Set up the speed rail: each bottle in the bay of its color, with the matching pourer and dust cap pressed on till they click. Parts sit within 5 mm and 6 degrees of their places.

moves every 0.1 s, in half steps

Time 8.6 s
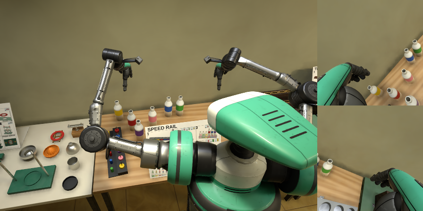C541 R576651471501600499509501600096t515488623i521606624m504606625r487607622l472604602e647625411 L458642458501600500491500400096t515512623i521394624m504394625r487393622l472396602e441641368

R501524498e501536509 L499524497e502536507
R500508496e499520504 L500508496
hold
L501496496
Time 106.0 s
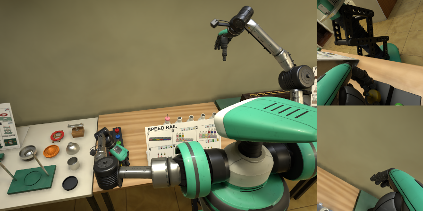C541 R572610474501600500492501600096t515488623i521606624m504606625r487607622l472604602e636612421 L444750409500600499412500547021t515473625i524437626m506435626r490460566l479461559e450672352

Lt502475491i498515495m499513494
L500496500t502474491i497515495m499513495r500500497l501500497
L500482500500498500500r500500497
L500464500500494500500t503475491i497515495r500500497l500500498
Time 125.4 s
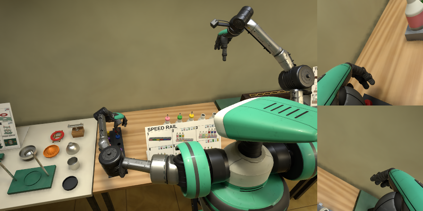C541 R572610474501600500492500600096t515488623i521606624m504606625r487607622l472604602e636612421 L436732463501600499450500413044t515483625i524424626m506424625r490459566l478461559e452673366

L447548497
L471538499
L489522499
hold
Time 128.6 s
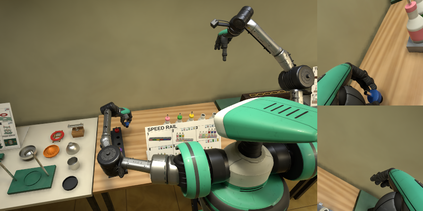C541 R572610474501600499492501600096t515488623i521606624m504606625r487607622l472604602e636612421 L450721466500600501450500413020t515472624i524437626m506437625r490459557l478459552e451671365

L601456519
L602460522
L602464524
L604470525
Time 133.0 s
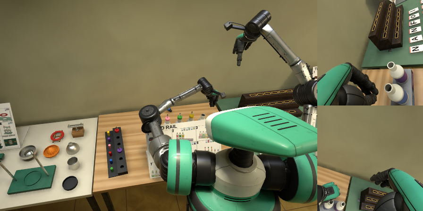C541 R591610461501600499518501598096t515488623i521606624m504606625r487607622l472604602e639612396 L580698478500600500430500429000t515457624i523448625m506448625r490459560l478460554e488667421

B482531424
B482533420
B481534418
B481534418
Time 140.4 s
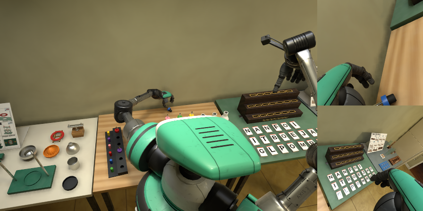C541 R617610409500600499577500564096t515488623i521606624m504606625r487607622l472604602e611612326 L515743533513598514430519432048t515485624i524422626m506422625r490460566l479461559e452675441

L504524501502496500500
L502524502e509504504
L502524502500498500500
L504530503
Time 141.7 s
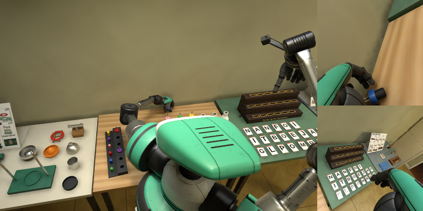C541 R617610409500600499577501564096t515488623i521606624m504606625r487607622l472604602e611612326 L517756535512598515431519430043t515483624i524425626m506424625r490460566l479461559e459681443

Lt500496500i500506500m500505500
Lt500497500i500506500m500505500
Lt500497500i500506500m500505500
Lt500497500i500506500m500505500
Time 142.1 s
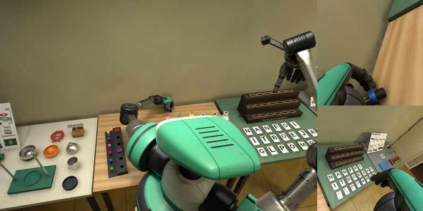C541 R617610409500600499577501564096t515488623i521606624m504606625r487607622l472604602e611612326 L517756535512598515431519430033t515479624i524431626m506430625r490460566l479461559e459681443

Lt500496500i500506500m500505500
Lt500496500i500506500m500505500
Lt500496500i500501499m500505500
Lt500501500m500505500
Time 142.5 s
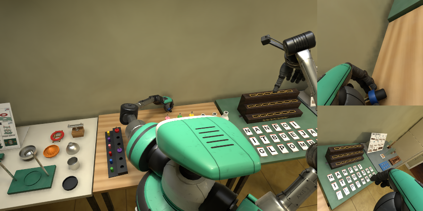C541 R617610409500600499577501564096t515488623i521606624m504606625r487607622l472604602e611612326 L517756535512598515431519430025t515476624i524436626m506436626r490460566l479461559e459681443

Lt500495499i499505499m500502499
Lt501485497i498510498m500505497r500499498l500500498
Lt502480495i498511497m499507496r500500497
Lr500500497l501500497
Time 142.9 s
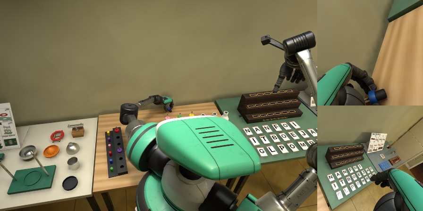C541 R617610409500600499577501564096t515488623i521606624m504606625r487607622l472604602e611612326 L517756535512598515431519430022t515475624i524438626m506438625r490459564l478461558e459681443

Lt502481495i499512497m500508497r500500497
Li498513496m500505498r500500497l501499498
Lr500500497l501499498
hold
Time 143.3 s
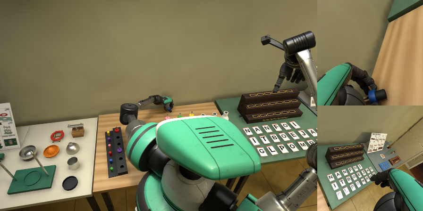C541 R617610409500600499577501564096t515488623i521606624m504606625r487607622l472604602e611612326 L517756535512598515431519430021t514474624i524437626m506439624r490460560l479460554e459681443

Lt504482495r500499497l500500498
hold
Lr500499497l500500498
hold
L500498500
L500482500502500502500m500505498r499499499l500499499
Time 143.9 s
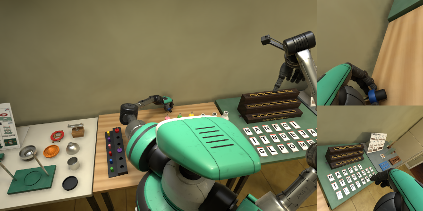C541 R617610409500600499577501564096t515488623i521606624m504606625r487607622l472604602e611612326 L517755535512598515431519430021t514474624i524437626m506439624r490459557l479460552e458681443

L502464498505498507500
L513450494509494516500t504481495i498514495m500506498r499498499
L524442491512492521500
L545438488514490523500t505478493i497516494m500507497
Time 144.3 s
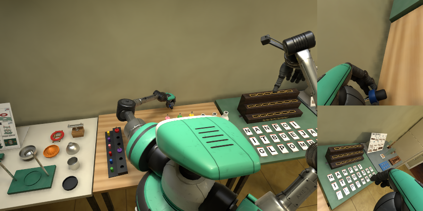C541 R617610409500600499577501564096t515488623i521606624m504606625r487607622l472604602e611612326 L520745534499598522432516428020t514474624i525438626m506439625r490457556l478459551e455674443

L564440484515488525500t505475492i496517494m500508497e522480512
L582442479517488528500
L591440475519488530500
L596442468518488532500
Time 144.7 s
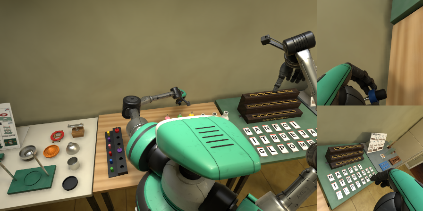C541 R617610409500600499577501564096t515488623i521606624m504606625r487607622l472604602e611612326 L537732530477592532436511424020t514473624i524437626m506439625r490457556l478459551e463672446

L598444460520486532500
L597448452520486532500
L596452446518488532500e606498509
L592456439518488532500e612494502
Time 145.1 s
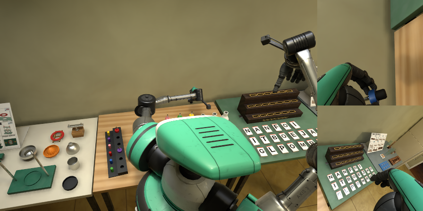C541 R617610409500600499577501564096t515488623i521606624m504606625r487607622l472604602e611612326 L556721521454579541441507420020t514473624i524437626m506439625r490457556l478459551e482672450

L586458433520486532500e616492492
L582462426520486532500e618492482
L577464419518488534500t505476492i497518493
L572468412518488534500e618490462
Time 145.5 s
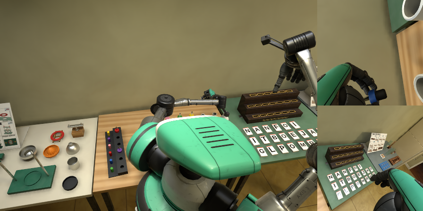C541 R617610409500600499577501564096t515488623i521606624m504606625r487607622l472604602e611612326 L573712506434560545447505415020t514473624i525437626m506439625r490457556l478459551e506671447

L567472407518486532500e616490451
L559480408518486532500
L553490408518488532500
L540500420517488528500t506478493m500506497
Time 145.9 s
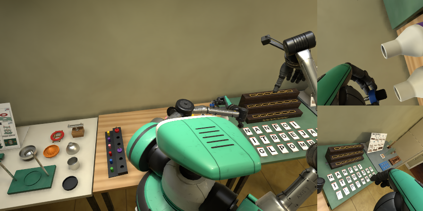C541 R617610409500600499577501564096t515488623i521606624m504606625r487607622l472604602e611612326 L585707487418537544455505411020t514473624i525438626m506439625r490457556l478459551e529670436

L525512444514490523500t505481494i496516494m500505498
L512518470509494516500t505482495
L504512489
Lt504483496i498515495m500503499
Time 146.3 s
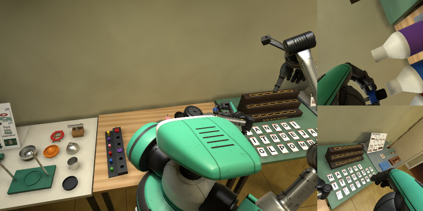C541 R618610409500600499577501564096t515488623i521606624m504606625r487607622l472604602e611612326 L587710481413527542458506410020t515474624i524437626m506439625r490457556l478459551e538674428

hold
hold
L502500500504500499500
L504500499511500498500
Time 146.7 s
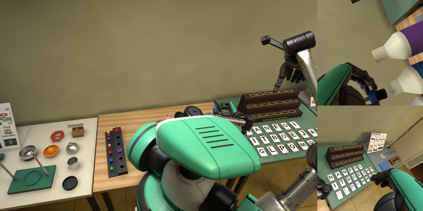C541 R617610409500600499577501564096t515488623i521606624m504606625r487607622l472604602e611612326 L587709481414527543458507410021t515474624i525438626m506439625r490457556l478459551e538674427

L504504499513500498500
L500508500508500500500
L500512500
L500512500
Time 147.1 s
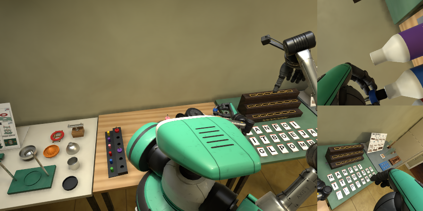C541 R617610409500600499577501564096t515488623i521606624m504606625r487607622l472604602e611612326 L588711481414524544458513410021t515474624i525438626m506439625r490457556l478459551e539676426

L500510500
L500510500t504482495i496516494
L500512500
L500512500
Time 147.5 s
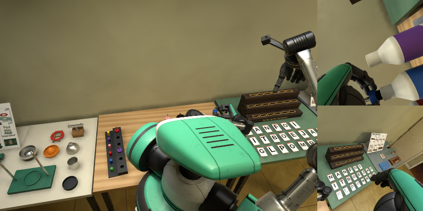C541 R617610409500600499577501564096t515488623i521606624m504606625r487607622l472604602e611612326 L588714481414524544458513410021t515474624i524437626m506439625r490457556l478459551e540677424

L498510500
hold
hold
hold
Lt502491498i499508498m500501500
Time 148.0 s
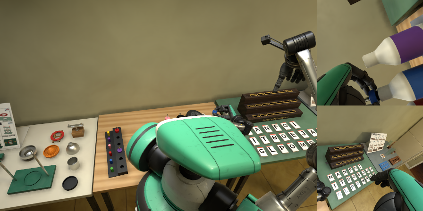C541 R617610409500600499577501564096t515488623i521606624m504606625r487607622l472604602e611612326 L588715481414524544458513410021t515474624i524437626m506439625r490457556l478459551e540678424

L500496498t499500500i500501500m500501500
L500494498t500501500i500499500m500499500
L500494500t500502500i499499500m500498500
L500488500498500498500t501502500i499498500m500497500
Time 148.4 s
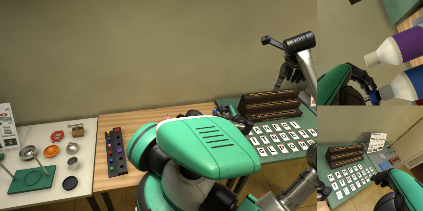C541 R617610409500600499577501564096t515488623i521606624m504606625r487607622l472604602e611612326 L588714481414525544458513410025t515476625i524435626m506438625r490457556l478459551e540678424

L498480500495502493500t500502500i500497500m500496500
L496476499488506487500t500507500i500490499m500490500r500502504l500501502
L496476499481508482500t500508500i500489499m500487500r500501503l501502505
L494474499478510477500t500505500r500502507l500501504e458468549
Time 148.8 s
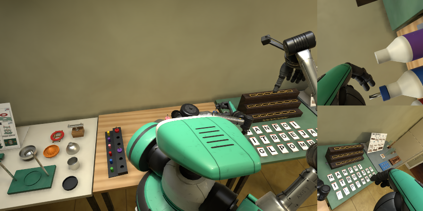C541 R617610409500600499577501564096t515488623i521606624m504606625r487607622l472604602e611612326 L588710481419538545454509411042t515483625i524425626m506426625r490458559l478460554e534674431

L494476499476510475500t500501500
L496478497476510475500r500500504l500500502
L496478499476510475500r500500502
L496480499476510475500r500500502
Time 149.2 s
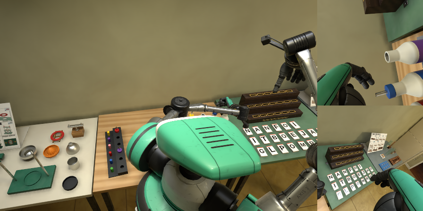C541 R617610409500600499577501564096t515488623i521606624m504606625r487607622l472604602e611612326 L587706481432560543448504414045t515483625i523423625m506424625r490459564l478460557e524669440

L496484501476510475500l500500502
L496486501476510477500r500500502
L494488501476512477500
L496490499476512475500l501500501
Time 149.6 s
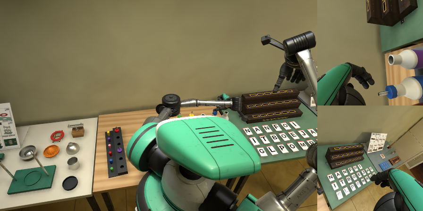C541 R617610409500600499577501564096t515488623i521606624m504606625r487607622l472604602e611612326 L587704481446575538443500418045t515483625i523423625m506424625r490459566l478460559e514668445

L496492501476510475500
L495494503476510475500e452500517
L495498503476510475500l500501501
L496496501476510475500
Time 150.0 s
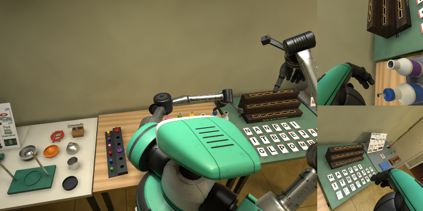C541 R617610409500600499577501564096t515488623i521606624m504606625r487607622l472604602e611612326 L587703481467591526435498424045t515483625i523423625m506424625r490459566l478461560e504669448

L496498501476512475500
L495498503476512475500
L495498503476510475500
L495498503476510475500
